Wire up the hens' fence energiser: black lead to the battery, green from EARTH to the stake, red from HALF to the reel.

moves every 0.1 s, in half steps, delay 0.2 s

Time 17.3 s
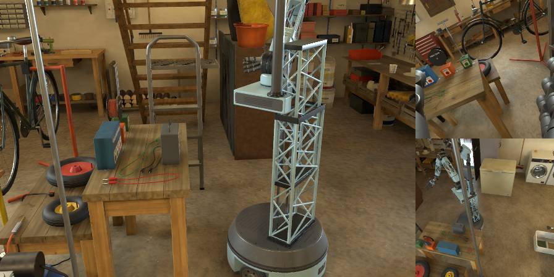C521 R560614896401515500506544590153t500408676i530590678m500590678r470590678e635502839

R499498497 B511501579
B511501580
R498500499 B511501580
B511501579
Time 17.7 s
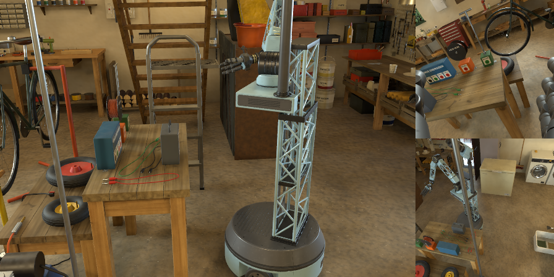C521 R525614885404515478486544589153t500408676i530590678m500590678r470590678e611502847

B510501576
B510501572
B509501568
B508501562
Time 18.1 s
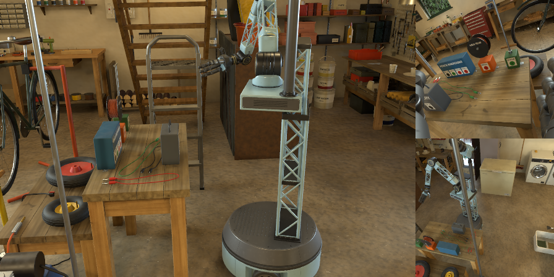C521 R494614867411515457466544583153t500408676i530590678m500590678r470590678e586502849

B507501556
B507501549
R502500501 B506501541
B504501532
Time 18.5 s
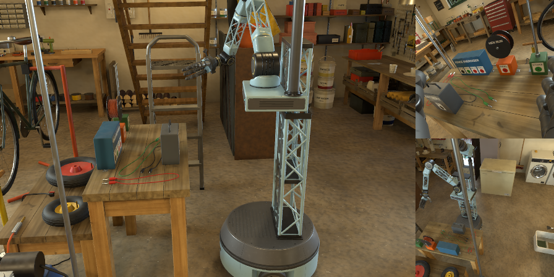C521 R473614848420515442452544576153t500408676i530590678m500590678r470590678e566502846

B503501523
B501501515
R501500503
hold
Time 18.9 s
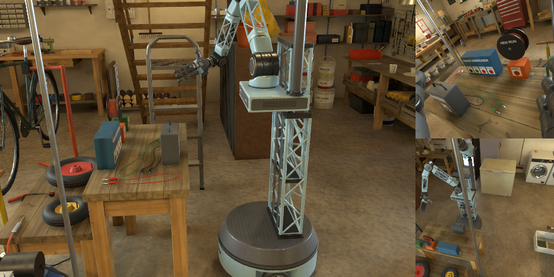C521 R464614838425515435446544572153t500408676i530590678m500590678r470590678e556502843

hold
hold
hold
hold
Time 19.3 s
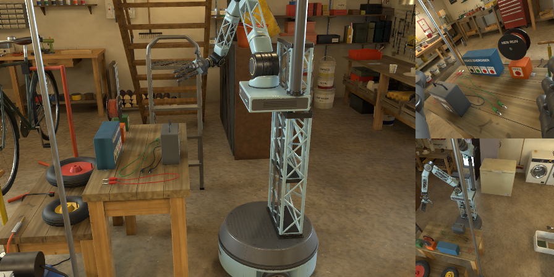C521 R464614838426515435446544572153t500408676i530590678m500590678r470590678e555502843

hold
B500500500
R500496500
R500484500e500486500
R500470500e499470502
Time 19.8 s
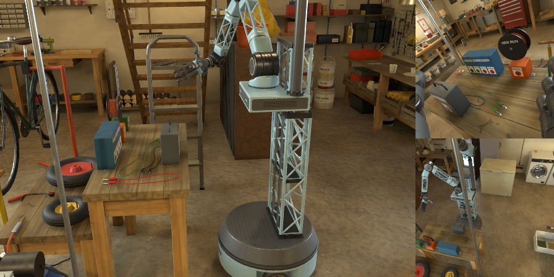C521 R464614838426515435446544572153t500408676i530590678m500590678r470590678e555502843

R501458498e499458502
R500452500e501452496
R500446500e503450493
R500450500e501454496
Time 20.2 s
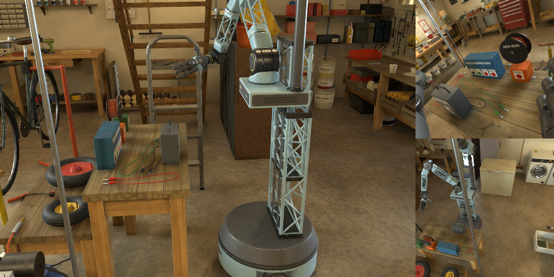C521 R464607838426515435446544572153t500408676i530590678m500590678r470590678e555497843

R501456498e500456500
R500456500e500456500
R500456500e500456500
R500456500e500456500
